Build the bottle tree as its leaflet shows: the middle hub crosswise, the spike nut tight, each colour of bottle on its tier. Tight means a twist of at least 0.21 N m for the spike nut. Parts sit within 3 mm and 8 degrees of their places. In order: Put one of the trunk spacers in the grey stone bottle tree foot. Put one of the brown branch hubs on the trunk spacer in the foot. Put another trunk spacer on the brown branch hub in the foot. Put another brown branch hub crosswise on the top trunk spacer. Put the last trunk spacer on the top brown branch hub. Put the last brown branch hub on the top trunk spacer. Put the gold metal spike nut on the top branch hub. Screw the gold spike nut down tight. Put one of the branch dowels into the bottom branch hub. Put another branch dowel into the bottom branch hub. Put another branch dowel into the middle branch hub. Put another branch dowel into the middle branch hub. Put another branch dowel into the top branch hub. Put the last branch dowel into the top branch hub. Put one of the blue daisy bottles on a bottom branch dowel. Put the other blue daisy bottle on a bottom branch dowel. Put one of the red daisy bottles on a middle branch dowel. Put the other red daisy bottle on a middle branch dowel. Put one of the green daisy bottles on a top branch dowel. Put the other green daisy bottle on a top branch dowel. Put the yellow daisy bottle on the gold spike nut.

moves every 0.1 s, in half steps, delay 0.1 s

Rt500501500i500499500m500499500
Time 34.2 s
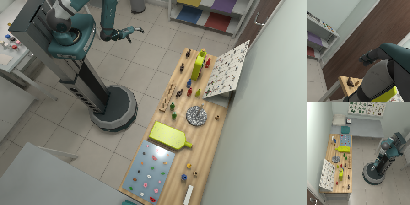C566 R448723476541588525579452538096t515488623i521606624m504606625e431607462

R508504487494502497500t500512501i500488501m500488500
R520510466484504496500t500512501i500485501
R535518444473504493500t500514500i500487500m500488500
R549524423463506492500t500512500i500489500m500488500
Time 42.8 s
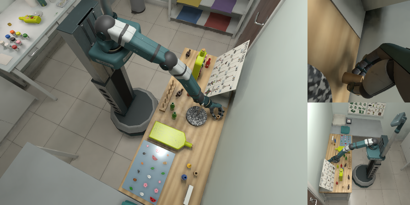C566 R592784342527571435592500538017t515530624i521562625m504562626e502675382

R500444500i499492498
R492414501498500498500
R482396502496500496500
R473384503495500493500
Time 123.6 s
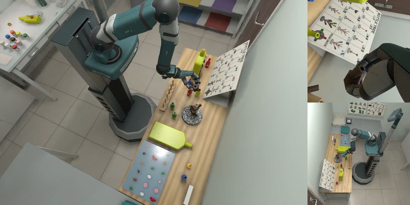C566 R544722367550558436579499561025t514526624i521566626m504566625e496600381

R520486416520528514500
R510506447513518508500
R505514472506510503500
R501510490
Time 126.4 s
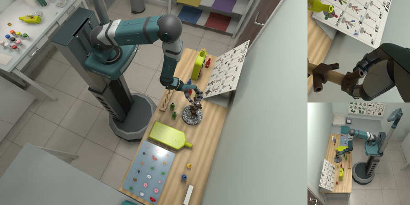C566 R545732352544557430586498552028t514525624i521568625m504568625e500611371

R543456406535536494500t501494500
R534488385532538498500
R516524383524534503500
R497552385514528504500
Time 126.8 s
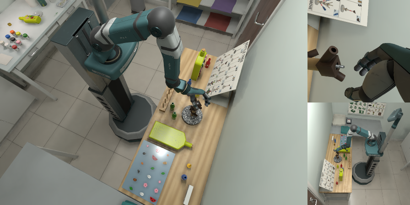C566 R551725336530571437595485528041t515519624i521575626m503575625e493602364

R485572389507524505500
R478580395505520509500
R476582398503518508500
R474582398503518508500
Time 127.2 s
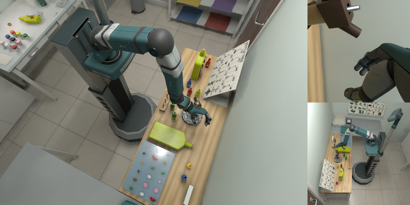C566 R549738313515577439599488509042t515518624i521575626m503575625e493614351

R474584398503516508500
R476584398503516508500
R475584400503516506500
R475582402503514506500
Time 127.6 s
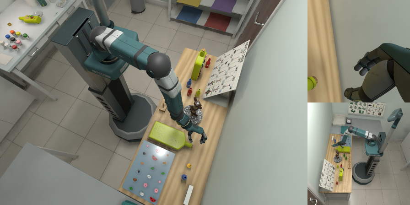C566 R544756291503580440600494496042t515518624i521575626m503575625e490631339

R476576411503512506500
R479566423503510506500
R485550442504508504500
R490534463502506502500
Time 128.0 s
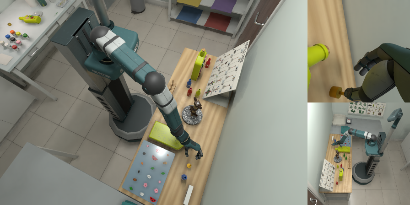C566 R539772272493581442599499486042t515518624i521575626m503575625e484649332

R494518481
hold
R500500500
hold
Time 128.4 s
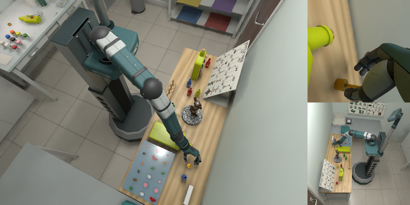C566 R537777266490582443599500483042t515518624i521575626m503575625e482656331

R500502500
R499516492
R496530483500502500500
R494538481
R496536479500502500500
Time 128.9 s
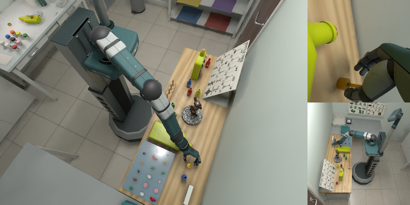C566 R537780265490582443598500483042t515518624i521575626m503575625e481660331

R496530483500502500500
R497520490
R499510494
R500502498
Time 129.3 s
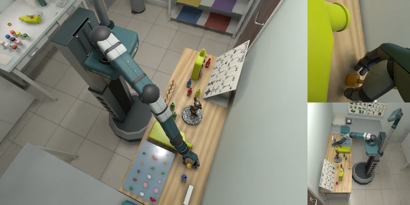C566 R536787261489582444598501481042t515518624i521575626m503575625e478670332

hold
hold
Rt500506500i500495500m501495500
hold
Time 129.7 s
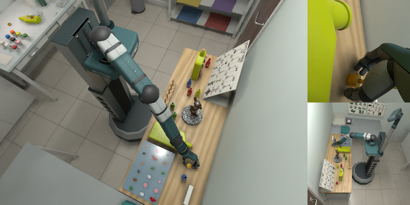C566 R536787261489582443598500481042t515518624i521575626m504575625e478670332

Ri500494500m500495500
Rt500504500i500494500m500495500
Rt500504500i500494500m500495500
Ri500494500m500495500
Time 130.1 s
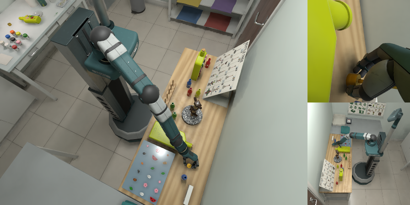C566 R536787261489582443598500481028t515525624i521567626m504568625e478670332

Rt500504500i500494500m500495500
Rt500502500i500498500m500499500
Rt501507498i500496498m500499499
Rt501512496i500493497m500498498
R500496500t501513496m500497498
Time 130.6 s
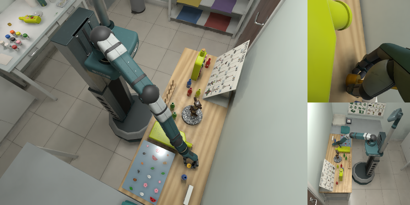C566 R536787261489582443598500481023t515527624i521564625m504565625e478670332

R500472500t501513497i499492498m500496499
R501444506i499491498
R504422533498498496500
R507414561497494494500t500511497
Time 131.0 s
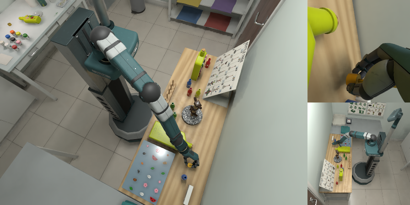C566 R536779262490582443598500481021t516528624i521564626m504565625e480663331

R510414584497490494500
R511416596497488494500
R510418600497488494500
R510420600497488492500
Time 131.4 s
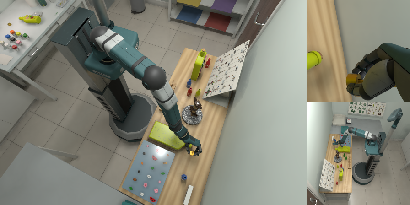C566 R539761281498580440599494489021t515528624i521564626m504565625e486639334

R510420602497486492500
R510420602497486492500
R512418600499486492500
R512418600499484492500
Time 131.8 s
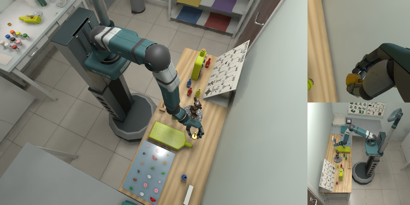C566 R541744302509578439599487499021t515528624i521564626m504565625e490620343

R512422602499482494500
R512424604498482496500
R514426608500480498500
R515434609502478504500
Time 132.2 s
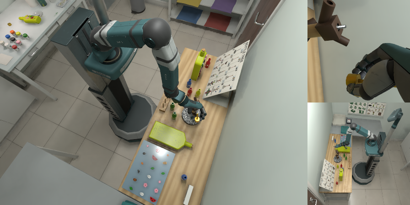C566 R544727324521577440598483512021t515528624i521564626m504565625e490604355

R516454605502474516500
R515474596503474527500
R512498568503480525500
R508516539502488514500
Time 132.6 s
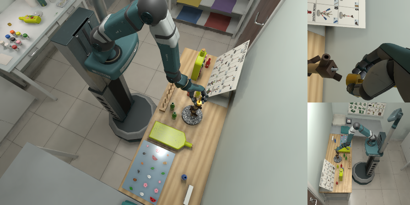C566 R546719344521581445596495529021t515528624i521564626m504565625e487591369

R506516519501494506500
hold
hold
hold
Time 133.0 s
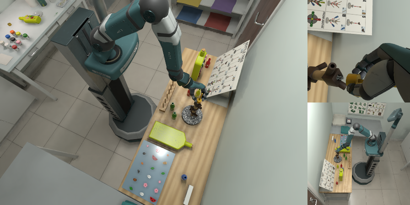C566 R547721348519582446595499532021t515528624i521564626m504565625e488591371

R500508502502502498500
R500518502504504498500
R500522502504504498500
R500518500
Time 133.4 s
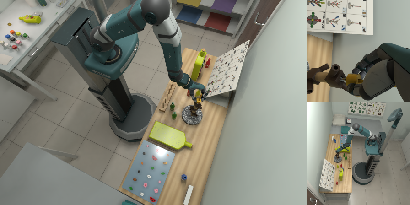C566 R547724348519583447595498531021t515528624i521564626m504565625e489593371

R500516500
R500514500
R500508500
hold
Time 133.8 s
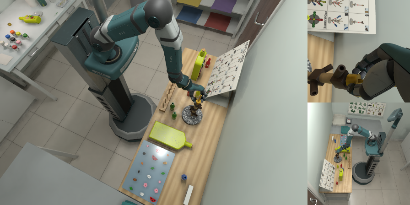C566 R547727348519583447595497530021t515528624i521563626m504565625e491596370

hold
R502496498509504511500
R504494496520512520500
R507492493534528520500
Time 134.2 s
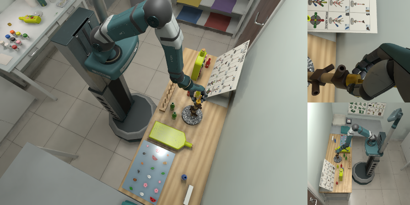C566 R547727348513586451596501528021t515528624i521563626m504565625e491595370

R507490491545548515500
R505492489553566508500
R505492489556580501500
R501492488554586490500
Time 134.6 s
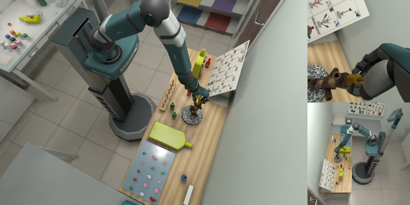C566 R548727348491598483599507490021t515528624i521563626m504564625e488593369

R497496488550588482500t502513497i499491497m501496499
R493498487546586471500
R489498489543584463500
R487500492540578448500
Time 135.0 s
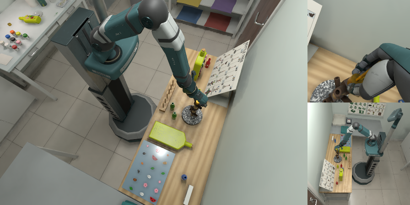C566 R548726347510597521575506434020t515528624i521562625m505564625e487593366

R485502494537570438500
R482506498532556433500
R484508498526542437500
R488506499515524457500
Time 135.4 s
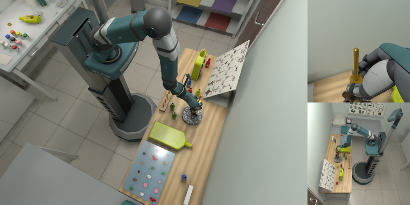C566 R548726346562574528539502408021t515528624i521563625m505564625e491599362

hold
R496500502
hold
R498500502500498504500t501510498i500493498m500496499
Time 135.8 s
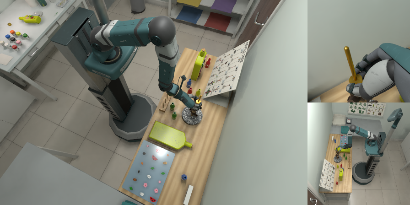C566 R547726346572564526533502406021t515528624i521563625m505564625e494606360

R500496500494492515500t500503499i500498499m500499499
R504492500488484531500t500499500i500501500m500501500
R508488501480468550500t500497500i500503500m500503500
R512488503472450565500t500496500i500505500m500505500
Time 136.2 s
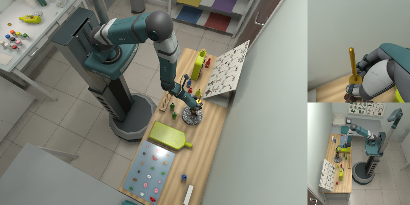C566 R547726346559576528540502408024t516526625i521564626m505565625e492602362

R513490506464432566500t500495500i500507500m500505500
R513492506457418559500t500498500i500505500
R511496507452408547500
R507498511448404534500t500501500
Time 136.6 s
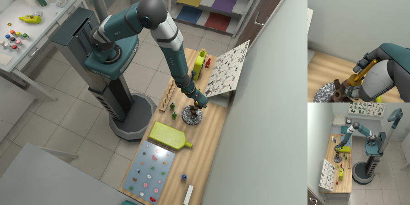C566 R548725347506598517580506440034t515522625i521571626m505570625e487592366

R500502514443402522500m499500500
R496504516439404509500
R492508513432410496500
R490512513425418483500
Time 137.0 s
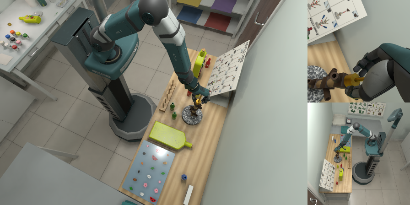C566 R548725347496596471600505504033t516523625i521571626m504570625e488592369

R489516511425432473500
R489516509429450468500
R491510505456472477500
R496504502483490490500
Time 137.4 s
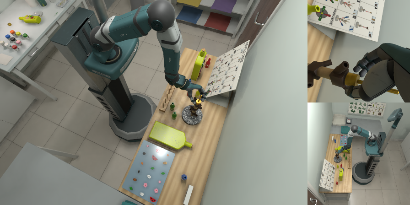C566 R547727348533567434589502546033t516523625i521571626m504570625e494599371

hold
hold
Rt500506500i500495500m500495500
hold
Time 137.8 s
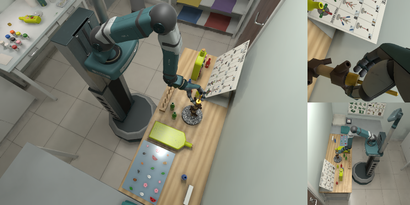C566 R547727348536564432588501548033t516523625i521571626m504570625e495602370

Rt499505500i500494500m500495500
Rt499500500i500494500m500495500
Ri500494500m501500500
Rt500504499i500498499m500499499
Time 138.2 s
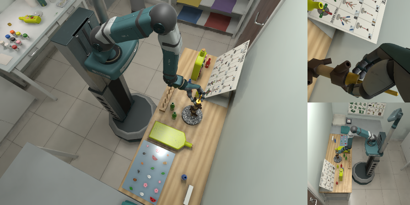C566 R547727348536564432588501548024t515526625i521564626m504565626e495602370

Rt501511498i500496498m500498499
Rt501514497i499494498m500496499
Rt501510497i499495498m500497499
Ri500494498m500496498
R502498498502502502500t500509498m500496499
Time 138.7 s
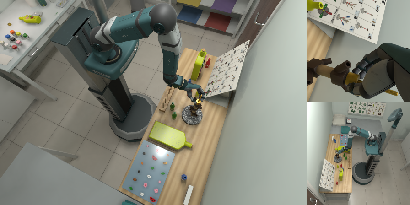C566 R547727348536564432588501547021t516529624i521564625m504565625e495602370

R502496496513508508500
R505494495528518515500
R509494493548534524500t500511497i499493498
R511492491563550528500t501513496m501496498
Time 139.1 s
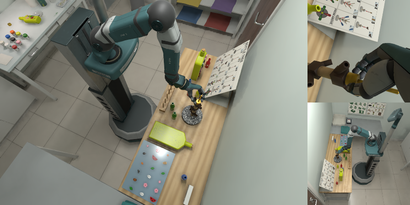C566 R547727348528573437591502542021t516528625i522564625m504565625e493599370

R511490489570568522500t501514496i499492498m501495498
R510492487573584515500
R508494487568592502500m500496499
R502494486562596489500
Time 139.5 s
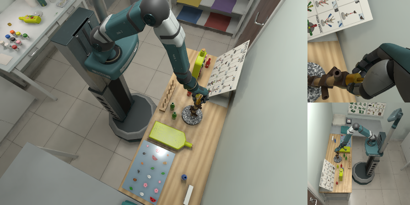C566 R548727347494597477600506497020t515529624i521563625m504564625e488593369

R498496486555598476500
R493498487553596464500
R489500491548590449500
R485502492544582437500
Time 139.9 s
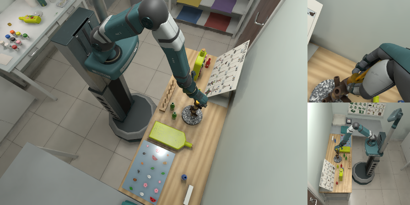C566 R548727347510597521575506434020t515529624i521562625m504564625e487593366

R484504496537566428500
R484506498528548429500
R488504499517528454500t504514496
R494500499508510481500
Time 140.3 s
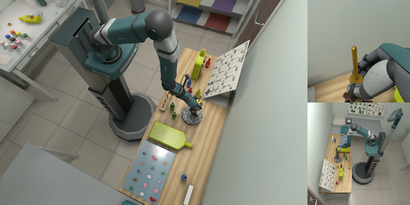C566 R547727346565571527537502407020t514528624i521563625m504564625e493604361

hold
hold
R502494500494492515500t503511497i500495498m500497499
R506490501488482535500t501504500i500498500m500499500
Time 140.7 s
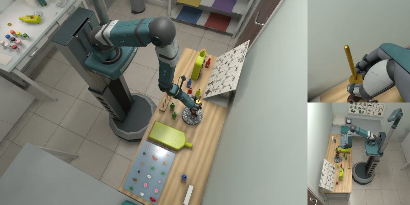C566 R547727346572564526533502405021t514528624i521563625m504564625e494607360

R510486501480468552500t500499500i500501500m500501500
R512484501472452563500t500497500i500503500m500503500
R514486504462432566500t500496499i500505500m500506500
R513492506457416561500t500496499i500506500
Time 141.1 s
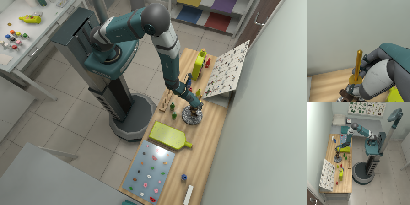C566 R548726346541587528552503415025t515525625i521564625m504566625e488596364

R511496509452408549500
R507498513447404536500t500499500
R500500514443402522500t500501500
R498502514439404509500
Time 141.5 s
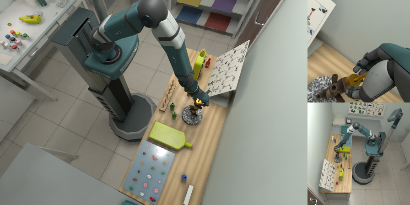C566 R548725347494600503592507462034t515522624i521570625m504571625e487592367

R494508513432410496500
R490512513425418483500
R489516511423432473500
R489516509429448468500
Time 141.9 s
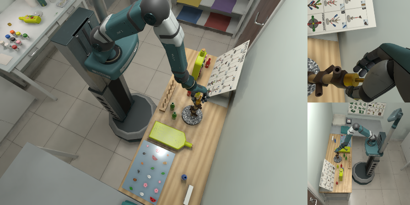C566 R548726347509588453597503525033t515523624i521570625m504571625e490594370

R491510505456472477500
hold
hold
hold
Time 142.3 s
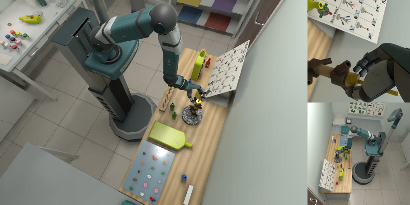C566 R547727348535564432588501547033t515523624i521570625m504571625e495602370

R500500500500500500500
hold
Rt500504500i500495500m500495500
hold
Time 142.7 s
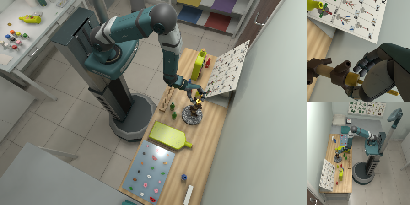C566 R547727348536564432588501547033t515523624i521570625m504571625e495602370

Rt500504500i500495500m500495500
Rt500503500i500495500m500495500
Rt500503500i499500500m500499500
Ri499497499m500499499
Rt501508498i499494498m500498498
Rt501512497i500491497m500495498
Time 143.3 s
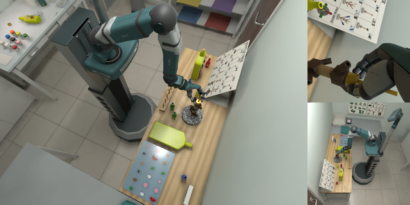C566 R547727348536564432588501547023t515527624i521565625m504566625e495602370

Rt501511497
Rt501511497i500491498m500495499
R500498498507504505500
R502496498521512512500
R507494495538524521500
R509492493555540527500
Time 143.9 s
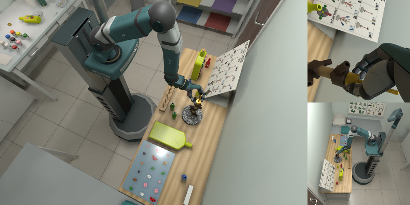C566 R547727348530570436590502544021t515528624i521564625m504564625e494600371

R511492489568560524500
R510492487572576519500
R508492487570588508500
R504494486563594495500
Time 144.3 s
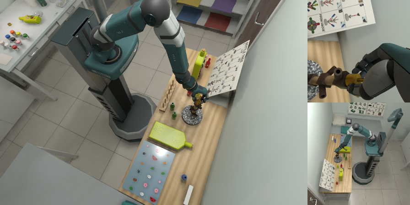C566 R548727348496595470600505505020t515528624i522563625m504564625e489593369

R499496488556596482500
R493496487554598470500
R489498491549594457500
R487502492545586443500
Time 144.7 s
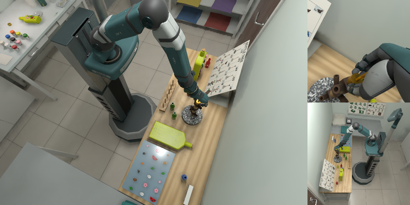C566 R548727347504598517580507441020t515528624i521562625m503564625e487593366

R485504494540574430500
R482506498535560424500
R486506498525538439500t501513497i499494498m501496499
R490502499512516469500
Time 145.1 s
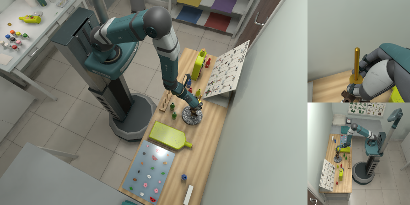C566 R548726346561574528539502408021t515528624i522562625m503564625e492602362

hold
hold
hold
R502496500496492516500t501506499i500496499m500498500
